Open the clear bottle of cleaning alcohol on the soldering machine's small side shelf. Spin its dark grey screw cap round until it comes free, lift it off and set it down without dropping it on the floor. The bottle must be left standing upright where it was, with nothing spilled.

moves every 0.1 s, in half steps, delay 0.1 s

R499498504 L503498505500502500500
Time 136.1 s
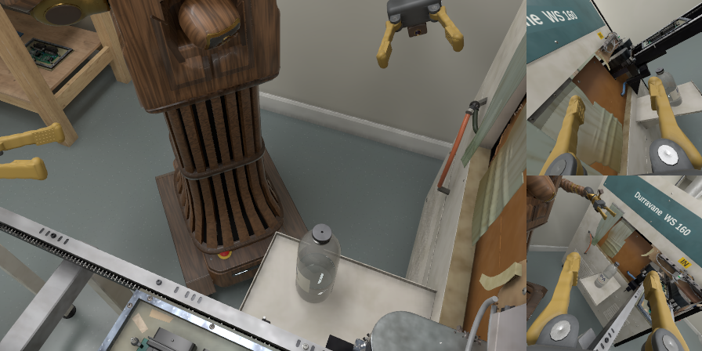C554 R424611342598506521522462410100e370546379 L561611387488508401408537514100e577628516

R505504505503502505500 L501500504502504493500
R517512504509506512500 L502504500510506481500
R532524507515510521500 L503508495518510465500
R547534507519516528500 L504514489527514448500
R558546509521520536500 L503518485535524430500
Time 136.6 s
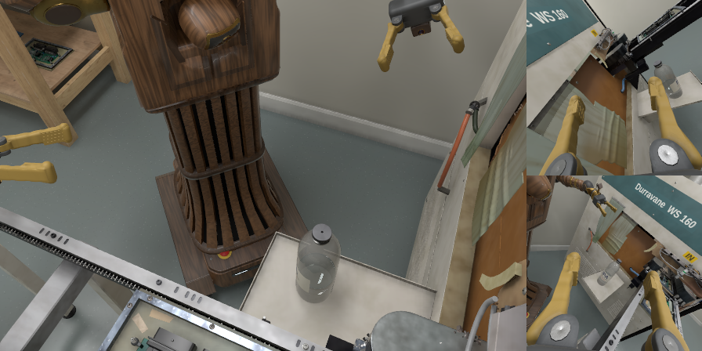C554 R427614343598512518521468408100e372545379 L561612386486515402413546520100e579623515

R568556509522526542500 L500520482542532418500
R576566509521530546500e608476487 L497518480547542411500
R580572510518532549500e619478490 L493516481548550408500
R583574511515532548500e623484491 L489512478549556410500
R583576511513532546500e621492492 L486510475548560415500
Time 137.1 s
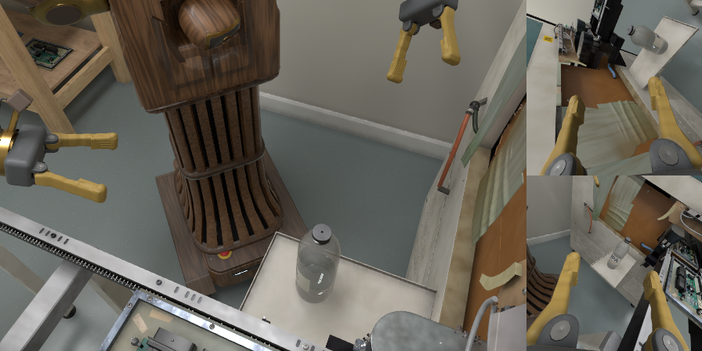C554 R442626344593538504510486401100e388538380 L561616381482552416458573554100e589605504

R581576512512532540500e618504486 L480508468547560421500
R580578510512530534500 L476510458545558430500e500352344
R579580506513526528500 L470512450541554441500
R578580498513522521500 L465516440539550449500
R576582492512518516500 L459522430535546459500
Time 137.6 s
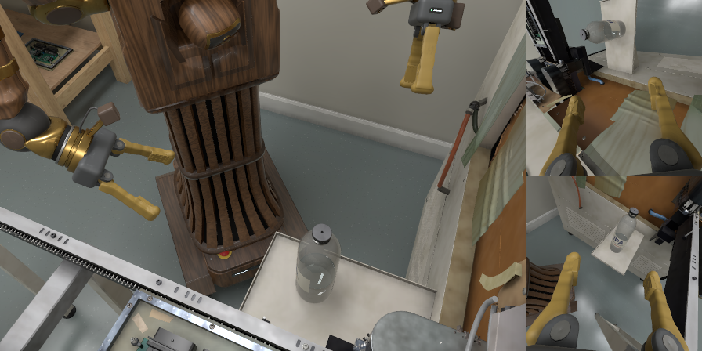C554 R458641345580560491493495400100e408536380 L558619373488582443519558579100e593580480

R574582484511516510500 L450532421535542465500
R572582483508512506500e579580444 L439540416533540474500
R571582479505510505500 L430548412534538478500
R569584479505506503500 L419552412535542481500
R569584479 L412552414535548483500
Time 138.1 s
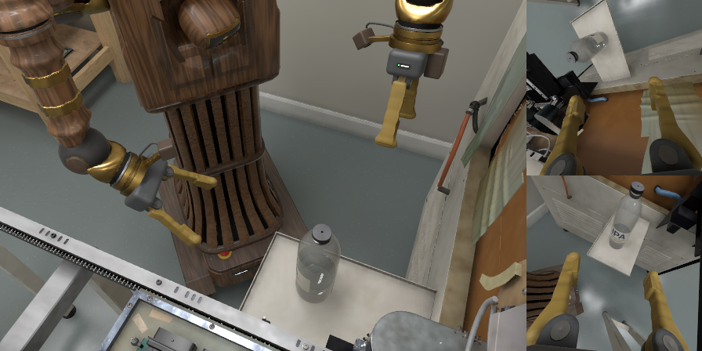C554 R473657341574566488483501401100e423546373 L548626357494594468552530580100e583564449

R565582478 L404548418534560486500
R561578481500502500500 L403540422532570488500
R558572484498502500500e549588472 L409534429526574490500
R553566487e546584479 L419530435520574489500
R545556489496500501500 L431528444514568490500
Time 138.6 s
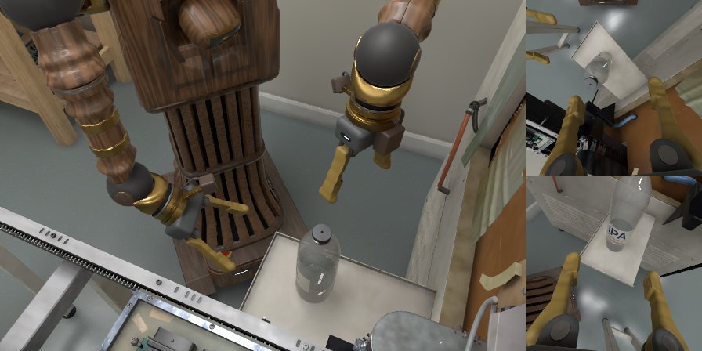C554 R485673337574566488482502402100e433562366 L531635340496600492583508555100e564567419

R539548493 L444528454510560491500
R532540495 L454528464506550492500
R526532496498500500500 L462526472505538495500
R518522498 L473520484501526496500
R511512502 L484512494
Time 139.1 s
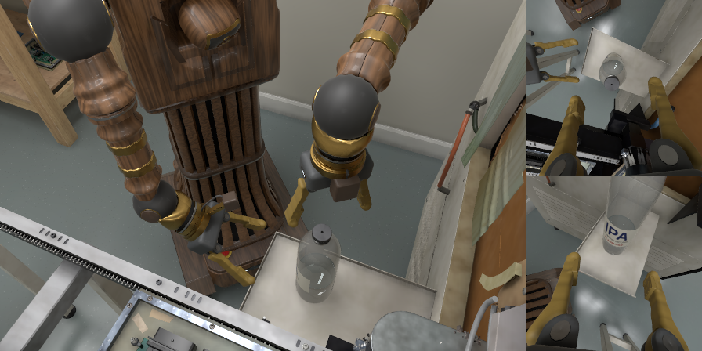C554 R493682334573567487482501402100e440572364 L521640331499600500598501522100e548575405

L492504500500506498500
hold
hold
hold
hold
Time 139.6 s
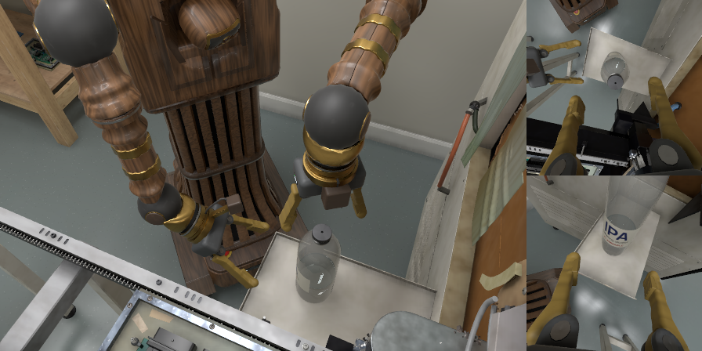C554 R494684334573567487482500402100e441573364 L519642330500600501598500518100e545576403

hold
L499498506
R498498507
L500496508
hold
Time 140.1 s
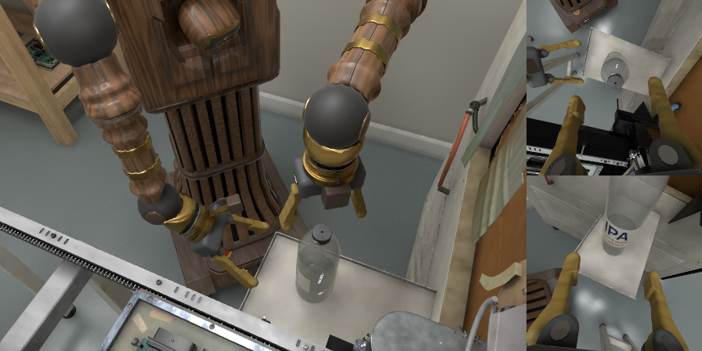C554 R493684334573567487482500402100e441573364 L519641330500600500598500518100e545576403

R499498506
hold
hold
R513500503499500494500 L501518504500500500460
R531504501497500486500 L501538504500500500460
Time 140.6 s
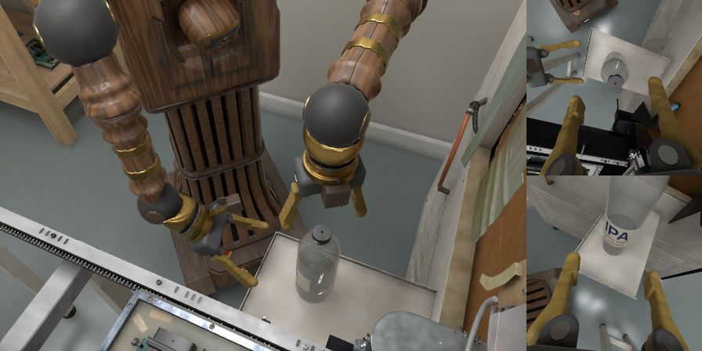C554 R493684334573567487482500402100e441573364 L519641330500600500598500518100e546576403

R550510496494500477500 L503556503500500500460
R568514492495500468500 L503560503500500500469
R580518489493500463500 L503552503
R586518488493500461500 L503542503
R586518488493500461500e512620491 L501526504
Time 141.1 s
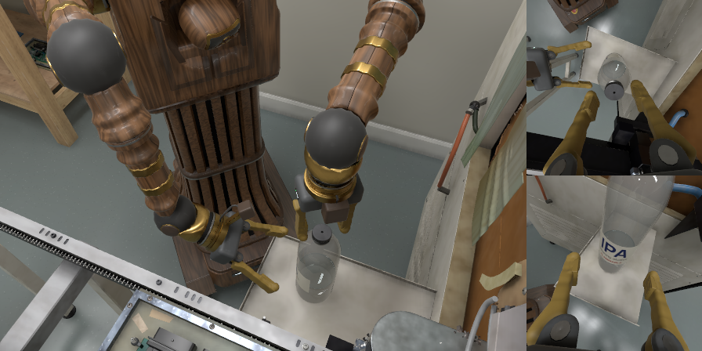C554 R505686332584553485482500402100e441582361 L520651330500600501598500518052e546581402

R580516489493500463500
R568512494494500466500
R556510495493500471500
R545506498494500477500
R533504498496500482500
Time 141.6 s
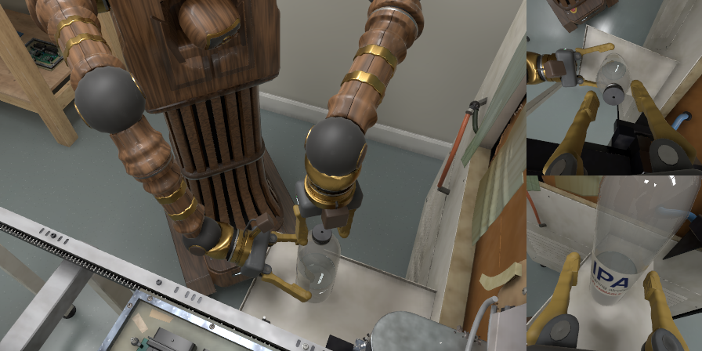C554 R519690330593532484483500401100e443600360 L520654329500600501598500518052e546583401

R521502501
hold
hold
hold
hold
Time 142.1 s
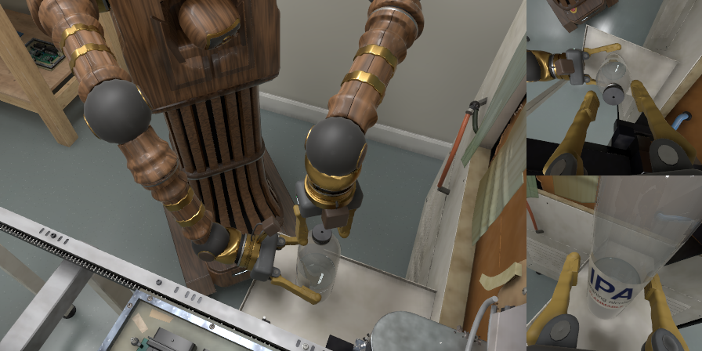C554 R523691329595526483483500401100e443607361 L520654329500600501598500518052e546583401

hold
hold
R497496505500500500464 L499498506500500500460
L499498506500500500460
L499498506500500500460
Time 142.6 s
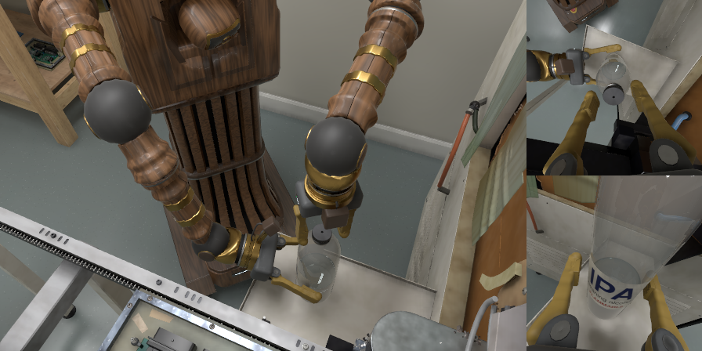C554 R523691329595526483483500402088e443607361 L520654329500600501598500518048e546583401

L499498504498500499460
hold
hold
R499496504500500500491 L499498504500488500500
L499498504500462500500
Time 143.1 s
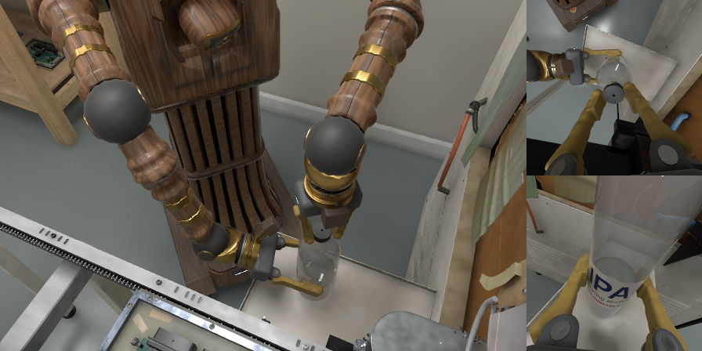C554 R523690329595526483483500402069e443607361 L520654329500600500598500518030e546582402

L499498506500428500500
L499498506498392499500
L499498506498366499500
L499498504498354499500
R499496502500502500504 L497498505500348498500e466508486
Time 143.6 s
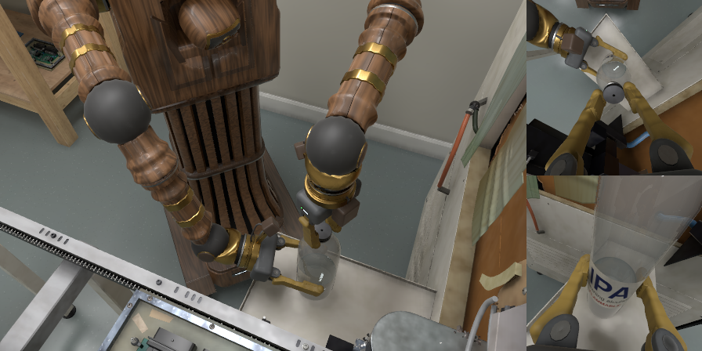C554 R523690329595526484483500401067e443607361 L520654330500600500573500569030e546581402

L497498505500348500500
L499498504498348500500
L499498504498348499500
L499498504498346499500
L497496505500346498500
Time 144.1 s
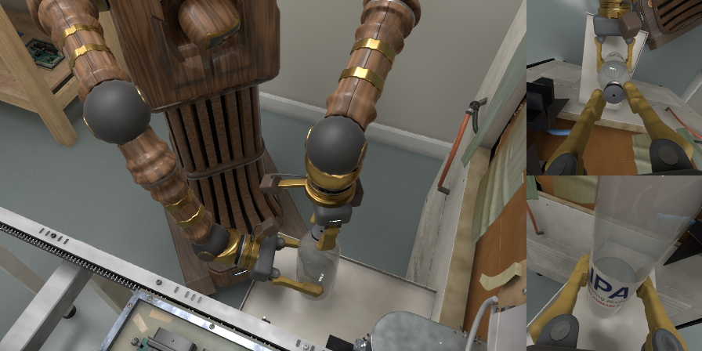C554 R523690329595525483482501402068e443607361 L520654330500600501479499598030e544578402

L499498504498346499500e466510486
R499498506 L499498504498346500500
R499498506496500501500 L499498504498346500500
L499496504498346499500
L499496504500348498500
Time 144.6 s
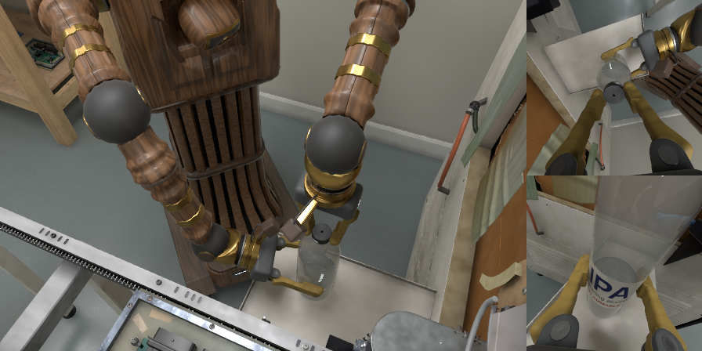C554 R523690329595526483482502402068e443607361 L520654330500600501405500532030e541574402

L499496504500348498500e463516484
L499496502498348499500
L500496502498346499500
L501496504498346499500e475526481
L501496504498346500500
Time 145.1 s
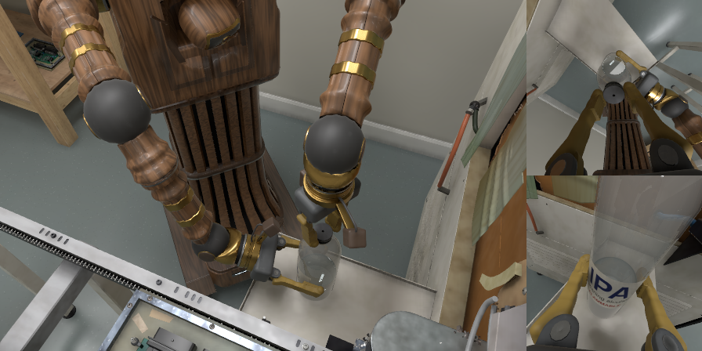C554 R523690329595526483482501402068e443607361 L520653330500600501424501435030e536570402

L501496504498346500500e490534484
L501496504500346500500
L501496504500348498500e490540482
L501496504500348498500
L501496504500358498500e494542483
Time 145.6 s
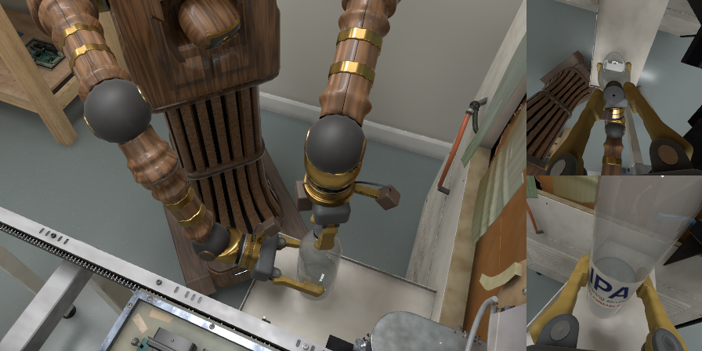C554 R523691329595526483482501402068e443607361 L520653330500600501517501401030e535569402

L499496504498376500500
L499496504498410500500
L499492506500446500500
L499490506
hold
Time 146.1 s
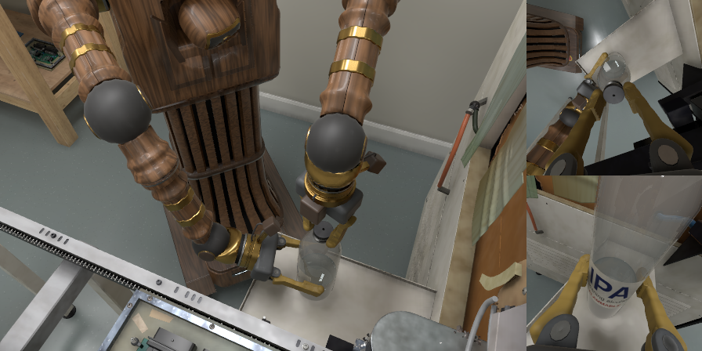C554 R523690329595526483482500402068e443607361 L520653329500600500575500434030e535568402

hold
hold
hold
R497496505500500500532 L503480505498500499500
R495496505 L513466503496500499500
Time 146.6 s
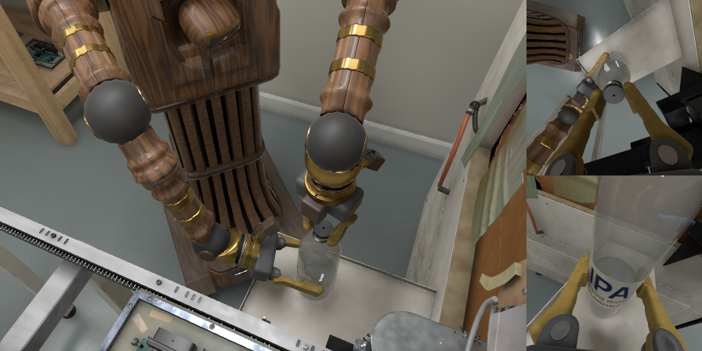C554 R523691329595526483482500402068e443607361 L520652330500600501577501436030e534568402

R479494507 L539462499494500501500
R459490510 L569474496494502501500
R431488514 L601496492492502502500
R408482520500500502500e462478478 L617522491492502502500
R387474525500500508500e460454477 L613556492492500500500
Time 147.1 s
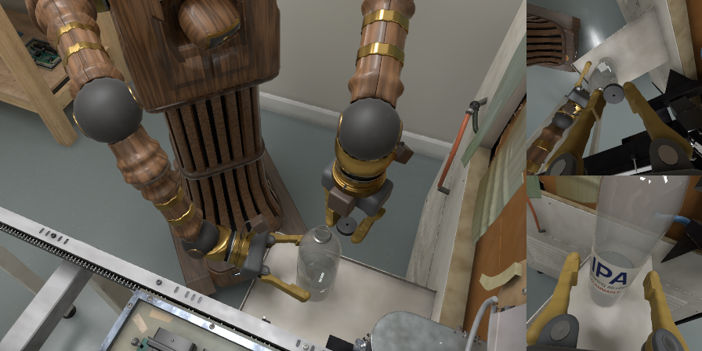C554 R516690330595526483482500402100e441605359 L531648328499600497576499435030e539566404

R375462528502500518500e461426483 L599588493492500500500
R378450525505500528500 L573616497492500500500
R391444524506498535500 L549632501492502500500
R408444520507498537500 L533640502490502500500
R424448518508498535500 L524644505490502500500
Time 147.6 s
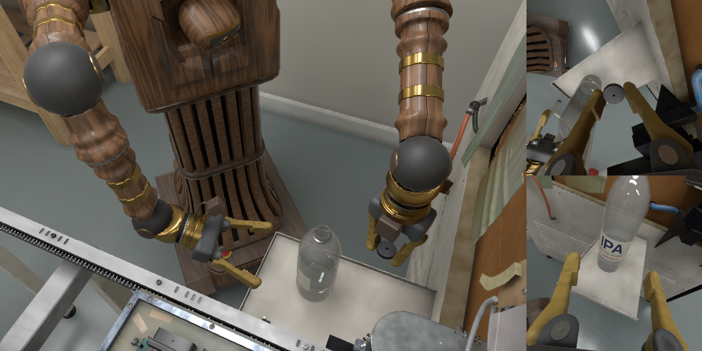C554 R494682334590540483482500402100e433587357 L548667326498600493576497435030e548579403

R438456515507500531500 L518642506490500500500
R450464514506500525500 L514636507492500500500
R467476510 L508624508492500500500
L502608510492502500500
R493494504501500504500 L498590511492502500500
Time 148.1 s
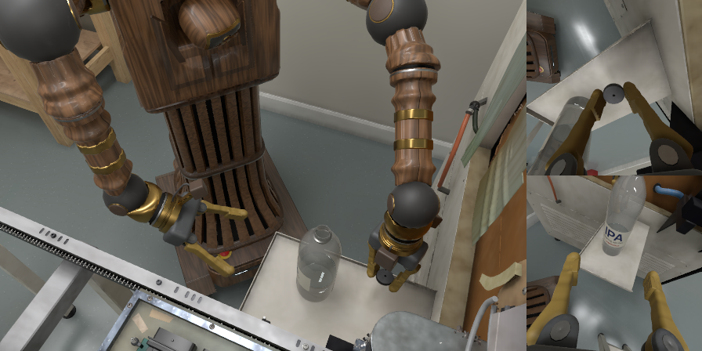C554 R484674336581556485482500402100e431569361 L552694325497599488576494435030e550598401

L496572511492502500500
L496554511
L496538511
L495520512
L495506514
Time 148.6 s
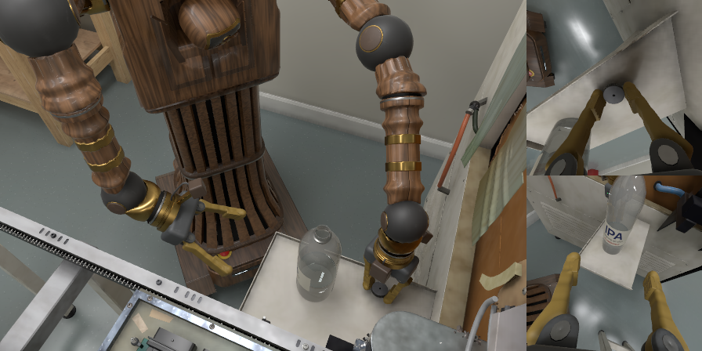C554 R483674336581557485482500402100e431568362 L552708325496599484575492434030e547611401

hold
hold
hold
hold
hold
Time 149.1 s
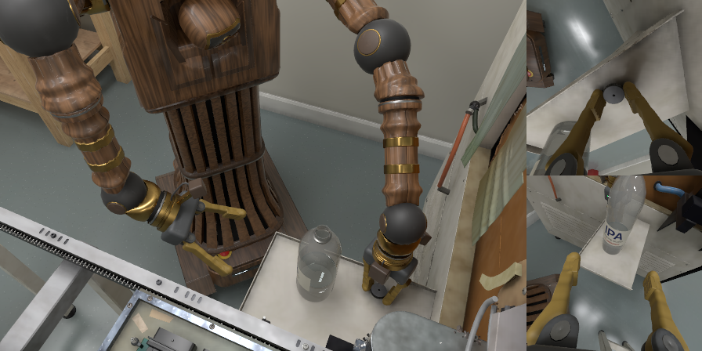C554 R483674336581557485482500402100e431568362 L552709325496599484575492434030e547613401

hold
hold
hold
L495490514500500500520
hold
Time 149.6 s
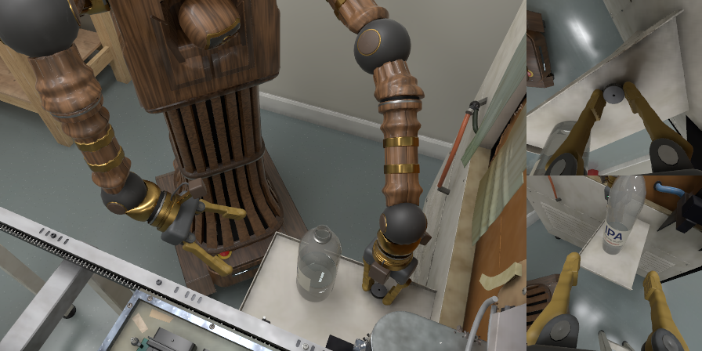C554 R483674336581557485482500402100e431568362 L552709325496599484575492434030e547613401

hold
L497492513500500498500
hold
hold
L495484514
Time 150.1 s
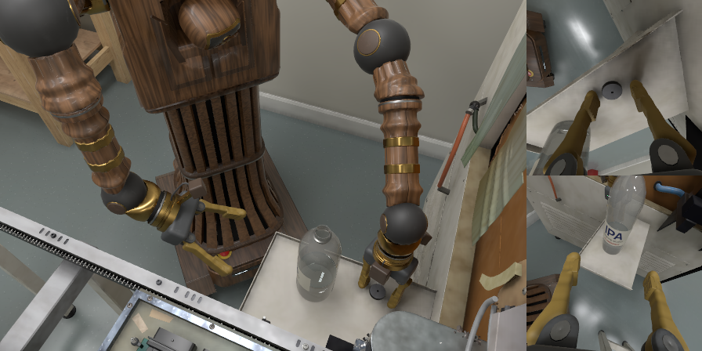C554 R483674336581557485482500402100e431568362 L552709325496599484575492434050e547613401

L495470514
L496448511
L497428513
L496412517e505444497
L492404527e513428503
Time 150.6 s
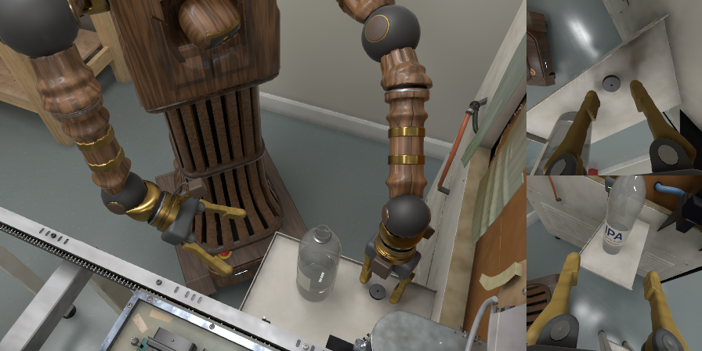C554 R483674336581557485482500402100e431568362 L552702325496599484575492434050e549607401

L491404533
L490410535
L492422535500500500500
L493434530
L493452524
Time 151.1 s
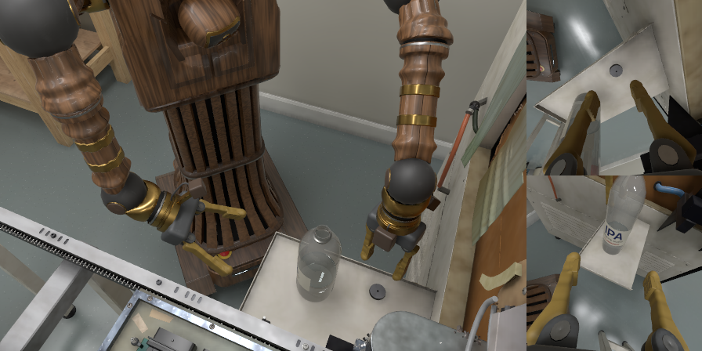C554 R483674336581557485482500402100e431568361 L550685330497599483575492435050e554586404

L495470515
hold
hold
hold
hold
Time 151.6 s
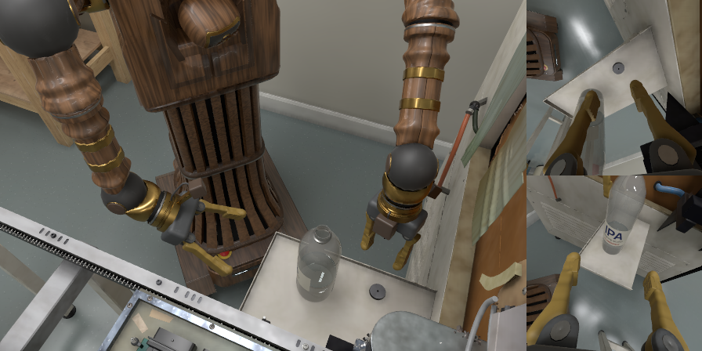C554 R483674336581557485482500402100e431568361 L550680332496599484575492435050e555580406

hold
hold
hold
hold
hold
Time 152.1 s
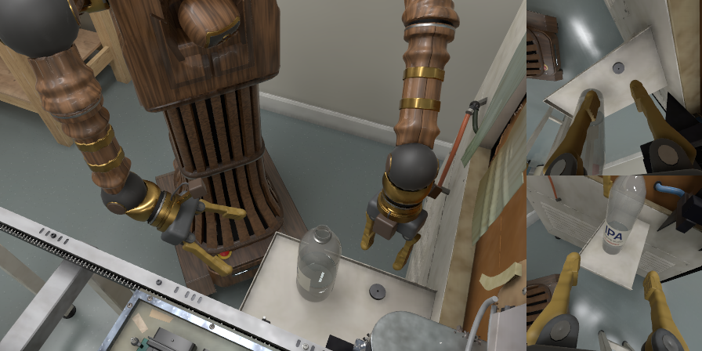C554 R483674336581557485482500402100e431568361 L550680332496599484575492435050e555580406

done
